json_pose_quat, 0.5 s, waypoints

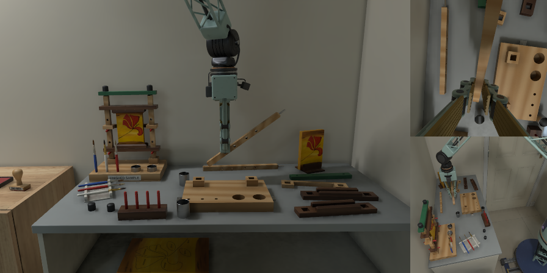R 919 182 136, 0 -1 -100, -76 -65 1, 17. Base. Camera 133 -440 402, 72 65 -23, 67 -74 -2
{"arm": {"position": [0.919, 0.182, 0.136], "rotation": [0.005, 0.907, -0.421, 0.005], "gripper": 0.017}, "base": [0.000, 0.000, 0.000]}

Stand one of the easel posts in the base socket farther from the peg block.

{"arm": {"position": [0.900, 0.124, 0.169], "rotation": [0.130, 0.868, -0.399, 0.265], "gripper": 0.008}}
